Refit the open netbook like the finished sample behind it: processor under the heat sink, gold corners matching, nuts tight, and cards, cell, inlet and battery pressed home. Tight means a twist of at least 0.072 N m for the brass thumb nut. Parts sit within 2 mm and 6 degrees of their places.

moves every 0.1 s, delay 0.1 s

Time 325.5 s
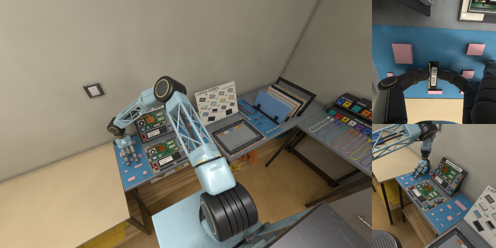C546 R387732399501600497547497412015t500479658i530619662m500517660r470616663e477592388

R501499500i500499501r500499501
R501498500
R500495500i500500499
R500492500i500500499
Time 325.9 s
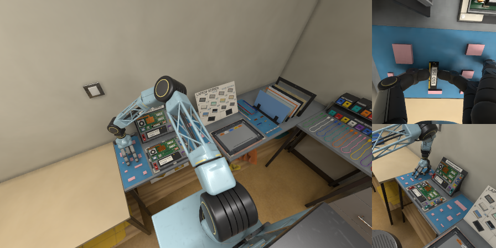C546 R387732400501600497547497412015t500479658i530616664m500517660r470615665e477592388

R503488500
R508484500
R518485499i500500501e518485502
R532491499e526484505
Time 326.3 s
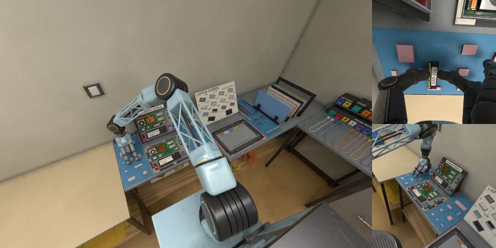C546 R389727400501600497547497412015t500479658i530616664m500517660r470615665e480588388

R544498499
R551500499
R554500498i500501499
R555499499
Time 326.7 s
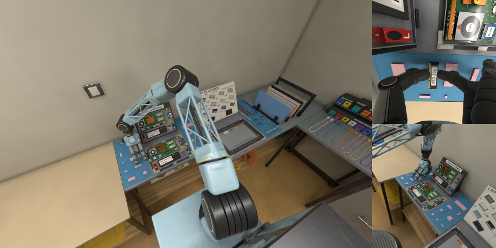C546 R406725399501600497547497412015t500479658i530616664m500517660r470615665e492580389

R555500499e538484501
R555500498i500499500
R555500498
R554500498
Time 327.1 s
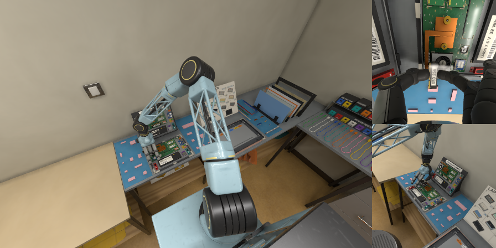C546 R430725398501600497547497412015t500479658i530617664m500517660r470615665e509571389

R553500498
R551500499e534488495
R545501499e530492496
R536503499e523494497
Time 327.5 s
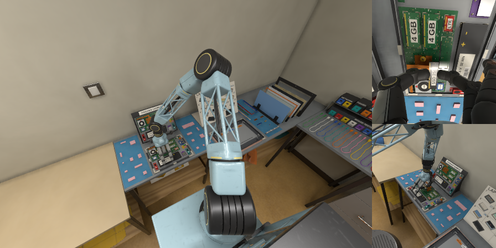C546 R453725397500600497547497412015t500479658i530615664m500517660r470615665e523564387

R525506499
R513509499
R504508500
hold
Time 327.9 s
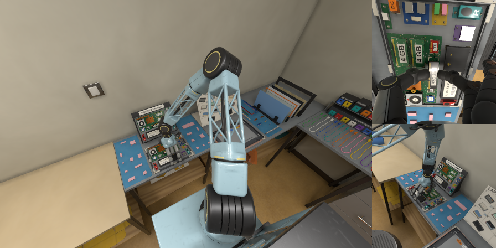C546 R465727397500600497547497412015t500479658i530615664m500517660r470615665e530563386

R500501500
hold
hold
R500502501499500499500
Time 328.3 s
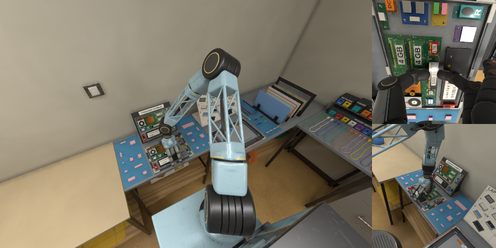C546 R465728397501600497547497412015t500479658i530615664m500517660r470615665e529564386

R500504502498500498500
R500505502498501499500
R500504500
R500503500
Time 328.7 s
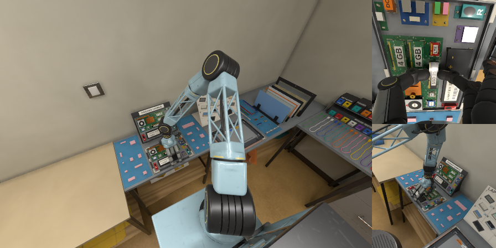C546 R465730397502600495546494411015t500479658i530615664m500517660r470615665e530566388

hold
hold
hold
R500500500t500501500
Rm500499500
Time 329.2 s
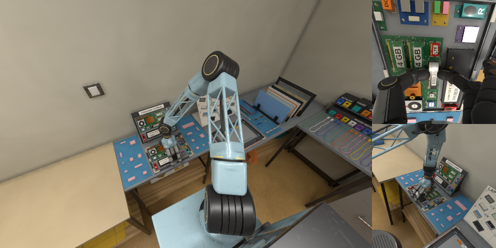C546 R465731397502600495546494411015t500479658i530615664m500517661r470615665e529567388

R500499500t500499500m500501500
hold
Rt500498500m500502500
Ri500504497m500503500r500504497
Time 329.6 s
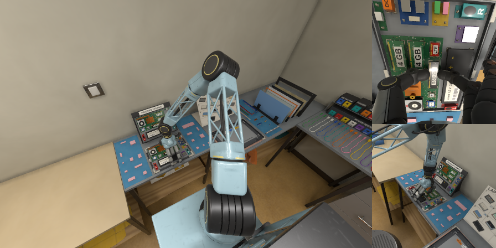C546 R465730397502600495546494411016t500478658i530615664m500518661r470615665e530567388

Ri500506495r500506495
Ri500507495r500507494
Ri500505496r500506495
Ri500503498
R500499500i500502499m500500499
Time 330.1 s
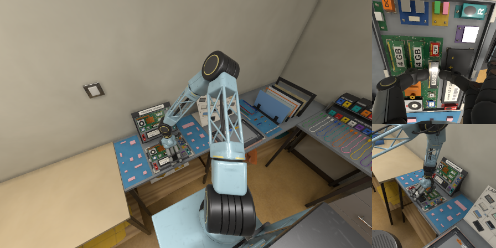C546 R465730397502600495546494411020t500478658i530623658m500520661r470622659e530567388

R500498500
R500497500
R500497500
R500497500
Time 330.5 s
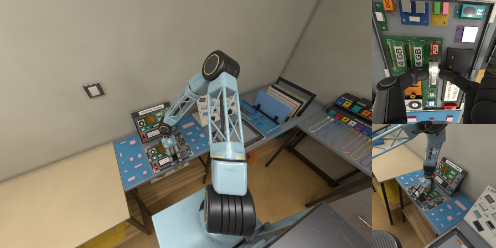C546 R465730397502600495546494411020t500477658i530624658m500520660r470624657e530566388

Ri500502498
hold
hold
R498500498500504500500t500503500i500502498m500497500
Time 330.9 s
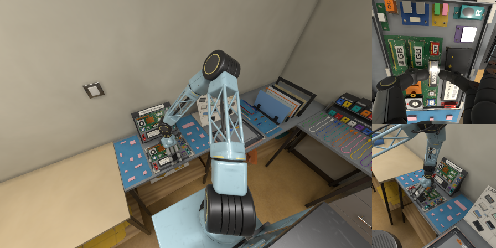C546 R465729397502600495546494411020t500477658i530623659m500520660r470624657e530566388

R497501497501509500500t500505500m500495500
R496501497502512500500i500502498
R495501496502512501500t500504500m500495500
R496500496501511501500t500503500m500495500
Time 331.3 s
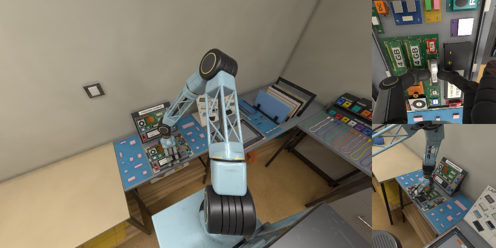C546 R464729396502600496533496406011t500482658i530622659m500516660r470624657e527564387

R496501497501510500500t500503500m500495500
R497502499501506500500t500504500m500495500
R499503499t500504500m500495500
R501505500t500504500m500496500
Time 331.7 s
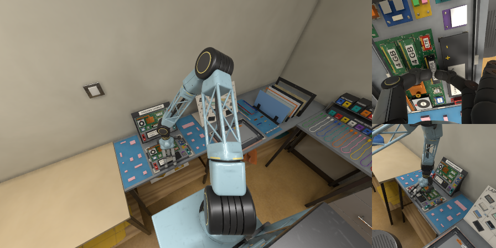C546 R462730395501600497522497402002t500485658i530622659m500510660r470624657e522562386

R501506500t500504500
R500508499t500504500
R500511499
hold
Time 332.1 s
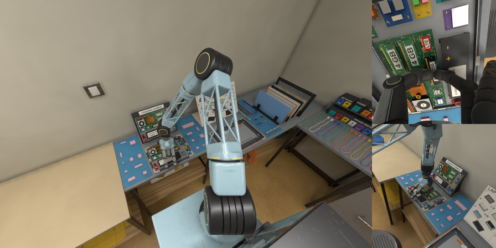C546 R462731396500600498522498402000t500488657i530622659m500508659r470624657e521563386

Rt500498501i500502498m500499501r500499501
Ri500501499r500498502
hold
R501507499i500502498m500500502r500499501
R501501499t500494503i500503497m500506503
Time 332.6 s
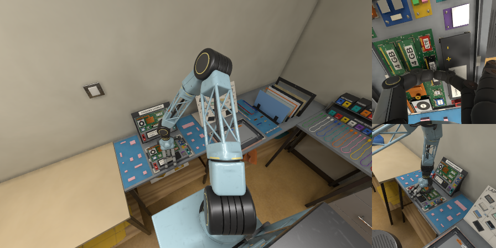C546 R462731396500600498522498402000t500487656i530621661m500508658r470623659e521563386

R501495500t500485503i500505496m500517503r500501499e508499500
R500490500t500478502m500524502r500502498
R500487500m500520500
R500483500t500488500r500503497
